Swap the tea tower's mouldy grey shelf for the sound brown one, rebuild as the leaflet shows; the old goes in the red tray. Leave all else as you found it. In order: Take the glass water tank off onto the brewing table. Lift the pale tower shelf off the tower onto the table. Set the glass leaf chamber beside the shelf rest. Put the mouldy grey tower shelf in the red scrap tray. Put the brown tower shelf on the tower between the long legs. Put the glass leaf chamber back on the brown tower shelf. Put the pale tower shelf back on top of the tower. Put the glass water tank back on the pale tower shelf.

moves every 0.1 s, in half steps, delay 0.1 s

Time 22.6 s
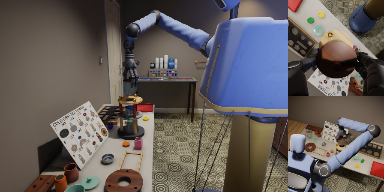C516 R480565562499600500556500417090t500442677i515555678m485554678e534444651

R543462551500496498500e557496552
R558482570500494500500e570512568
R565494582502492500500e575524577
R569510584502492500500e577536579
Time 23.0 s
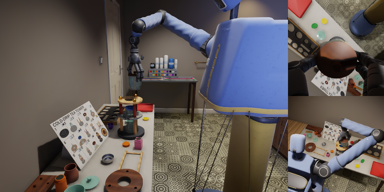C516 R491560577499600500560500420090t500442677i515555678m485554678e549445665

R565526580500492498500e573546575
R560550570500494498500e562556568
R550568559502494500500e547562557
R539586547e527564542
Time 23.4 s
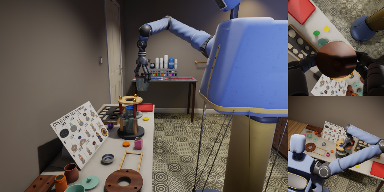C516 R503571593500600500564500423090t500442677i515555678m485554678e562456679

R528596532502496500500e510564531
R519602517e495560520
R511604509e483558511
R506606502500500500500e474556502
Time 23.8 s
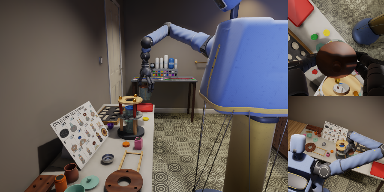C516 R507594598500600500565500424090t500442677i515555678m485554678e560468683

R504606500e470554498
R502606498e468554496
R500606498e468560496
R502606498e470562496
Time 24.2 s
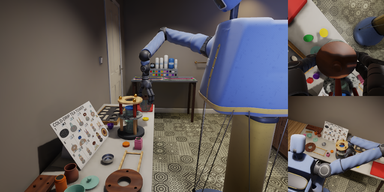C516 R508618598501600500565500424090t500442677i515555678m485554678e552479681

R502604498e470560494
R502594498e474556492
R500578498
R500556498e496554504
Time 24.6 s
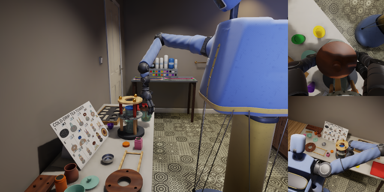C516 R508640599501600501565500424090t500442677i515555678m485554678e544491678

R500534496e511552515
R502520498e515544515
R502510498e515532513
hold
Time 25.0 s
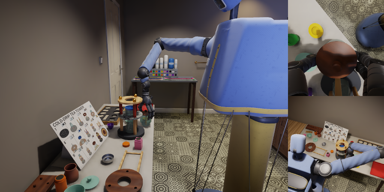C516 R508646598500600500565500424090t500442677i515555678m485554678e545499680

hold
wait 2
R502496498
hold
hold
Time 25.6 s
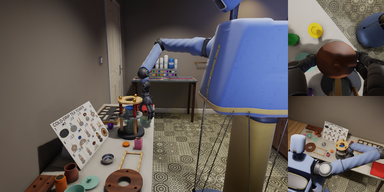C516 R508646598500600500565500424090t500442677i515555678m485554678e546500680

R502496500
hold
hold
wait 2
R500498498e506514504
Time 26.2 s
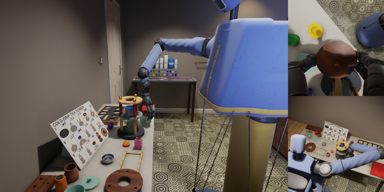C516 R508647599500600500565500424090t500442677i515555678m485554678e546500680

R500502498e513524511
R502504498e511524509
R502496498e504500502
R502494498
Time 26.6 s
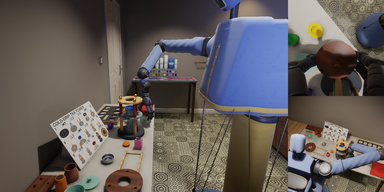C516 R507647599500600500565500424090t500442676i515555678m485553678e547503681

hold
hold
hold
hold
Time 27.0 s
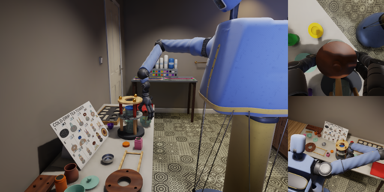C516 R507647599500600500565500424090t500442676i515555678m485553678e547502681

R502498498t500520499i500483499m500485499
Rt500508500i500493500m500494500
Rt500499500i500501500m500501500
Rt500498500i500502500m500502500
Rt500497500i500503500m500503500
Rt500497500i500504500m500504500
Rt500490500i500510500m500512500
R502496496i500510500m500512500
Rt500494500
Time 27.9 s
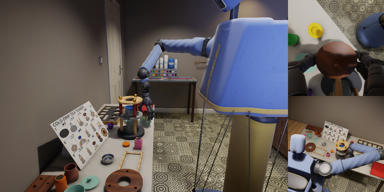C516 R507647599500600500565500424107t500433677i515563678m485563678e547502681

hold
hold
hold
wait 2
R502482498e513508509
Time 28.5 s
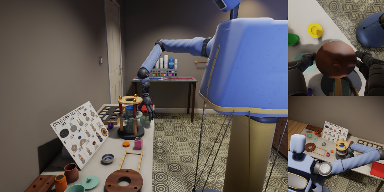C516 R507647598500600500565500424116t500430676i515568678m485568678e547502681

R502464498e523502515
R502436500e525478516
R502410498
R500394496
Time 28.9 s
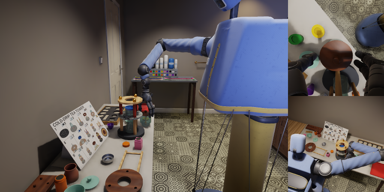C516 R507634599499600500565500424116t500430676i515568678m485568678e551498684

R504392498
R502388498e531450512
R500388496e526448506
R497386490e520448501
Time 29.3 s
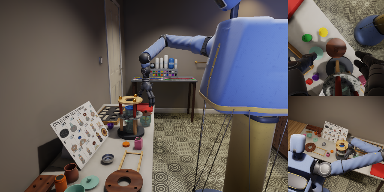C516 R507611598499600500565500424116t500430676i515568678m485568678e558488686

R491388483500502498500e510450495
R482392473e493448484
R472400462502504498500t500497500i500503500m500503500e476442472
R461414445502506498500t500489500i500512500m500511500e457422453
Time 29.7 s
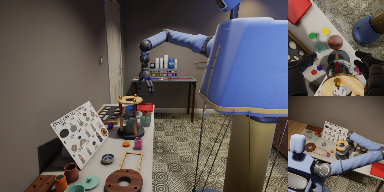C516 R504589593499600500564500423117t500430677i515569678m485569678e557475683

R450428431500506498500t500483501i500516501m500516501e445422442
R443448420500506500500t500485501i500518500m500517500e434442434
R439468416500508500500i500512500m500512500e426464431
R437486414500508500500t500494499i500506499m500506499e422480429
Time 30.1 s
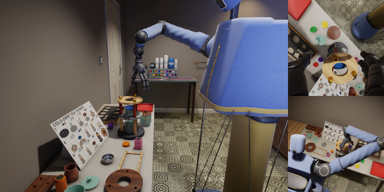C516 R491577577500600500560500420152t500412677i515589678m485589678e542461668

R437500416500508500500e422492429
R448520429500506500500e434506440
R461532444500504502500
R480536469
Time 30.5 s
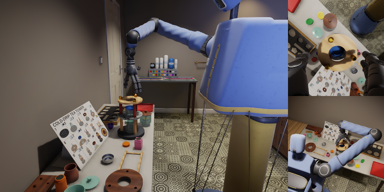C516 R480581562501600501556500417152t500408676i515591678m485591678e526460653

R495530488
R502518498498500502500
hold
hold
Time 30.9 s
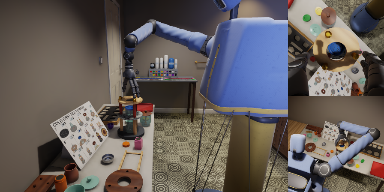C516 R478586561500600500556500417152t500408676i515591678m485591678e524463652

hold
Rt500499499i500502499m500502499
Rt500491495i500509495m500509495
Rt500482488i500519489m500519489
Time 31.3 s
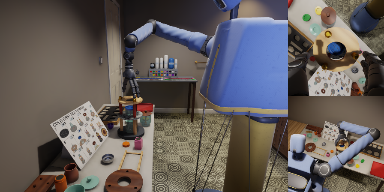C516 R478586561500600500556500417152t500406675i515593677m485593677e524463652

Rt500476483i500524485m500524485
Rt500481485i500520486m500520486
Ri500512491m500512491
hold
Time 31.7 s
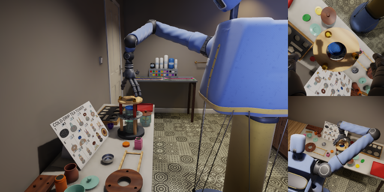C516 R478586561500600500556500417152t500382658i515617661m485617661e524463652

hold
hold
R502512498t500506505i500494503m500494503
R502528498
R502544498t500506505i500494503m500494503
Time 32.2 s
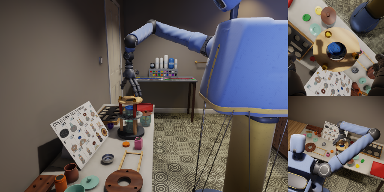C516 R479588561500600500556500417152t500383659i515615662m485615662e523466652

R502550498t500502502i500499501m500498501e488530499
R504544498t500508505i500493504m500493504e490524499
R502528498t500504504i500495504m500495504
R502512498t500505503i500495503m500495503
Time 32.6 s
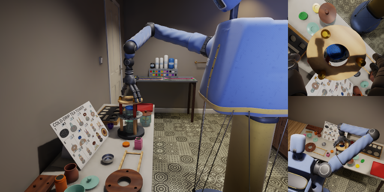C516 R478598561500600500556500417152t500390664i515610665m485609665e521470651

Rt500499500i500499501m500499501
Rt500505503i500495503m500496502
Rt500511506i500491505m500492505
Rt500505504i500494505m500495504
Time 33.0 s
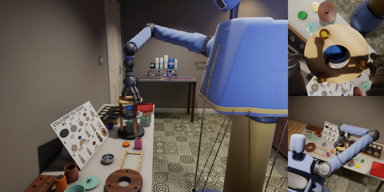C516 R479599561500600500556500417152t500393667i515605668m485605668e521471651

Rt500507505i500492506m500492506
Rt500497498i500501499m500502499
Rt500507503i500495502m500496502
Rt500516506i500488504m500489504
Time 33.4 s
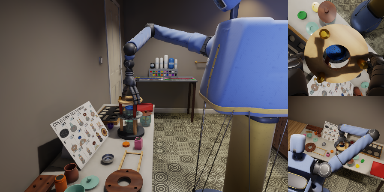C516 R478599561500600500556500417152t500397669i515602671m485602671e521471651

Rt500520508i500485506m500486506
Rt500520508i500483507m500484506
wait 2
R502490498m500486506
R502482498t500520508i500485506
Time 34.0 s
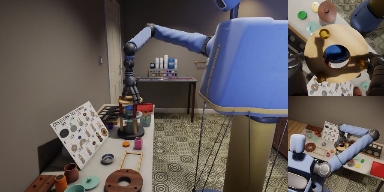C516 R478599561500600500556500417152t500400670i515600671m485600671e521470651

R502472496
R504462496
R504442498
R502422498e522460505
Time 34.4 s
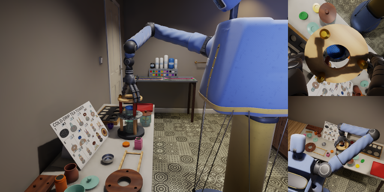C516 R479593561500600500556500417152t500400670i515600671m485600671e523467652

R500404494500502500500e524450501
R499394492e524444498
R495400484500508500500e523424481
R490414475500512500500e514426467
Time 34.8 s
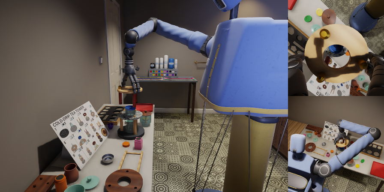C516 R478573560500600500554500416152t500400670i515600671m485600671e528453651

R482442465502518500500e494456464
R477474454500524498500e474488460
R469508444500530500500e459510455
R466534438500532500500e447524447
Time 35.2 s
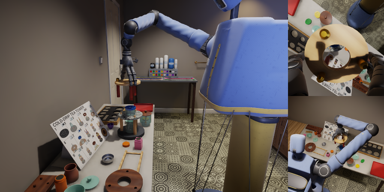C516 R474564552500600500540500409152t500400670i515600671m485600671e524447641

R466548434500534500500e441534444
R466552434500536502500e441540444
R466554434500536502500e443544444
R466556432500536502500e447546443
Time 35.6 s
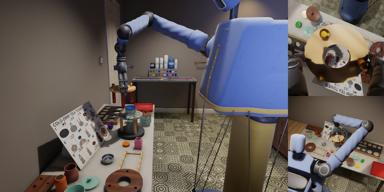C516 R466576539501600501515501401152t500400670i515600671m485600671e511454628

R466556432498536502500e450548441
R466554434498536502500
R464552434500536502500
R464558434500534502500
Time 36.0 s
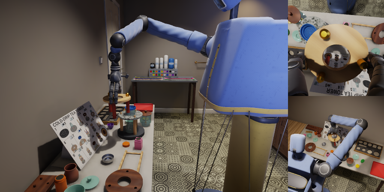C516 R457588524501600500487500401152t500400670i515600671m485600671e500464614

R466564436500532502500
R470574442500532502500e464564442
R475584450498526502500e469568450
R480592461498520502500e473574458
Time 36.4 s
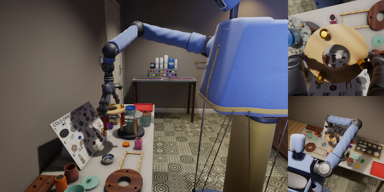C516 R450604511501600501463501407152t500400670i515600671m485600671e492477600

R486596475500514502500e478576471
R491598481500510504500
R497592490e487586487
R500580496500502502500e492574498
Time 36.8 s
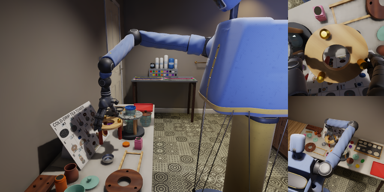C516 R447626506501600501454501411152t500400670i515600671m485600671e488494594

R502560500e496552498
R502538498e496534496
R502518498e498520500
R502508498e498508498
